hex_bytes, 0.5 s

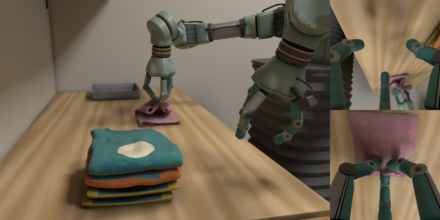R -18 216 996, -4 99 17, 97 8 -25, 8, tips 0 -14 145, 10 6 145, -8 5 144. L 183 185 592, -26 92 29, -76 -1 -65, 79, tips 0 48 147, 41 -24 147, -41 -24 147. Base. Camera 289, 0 24 97, 100 0 0

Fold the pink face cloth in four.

7528638768A8911805FFF800800800800800800800800800800800800800800800703800800800800800800800800800800800800
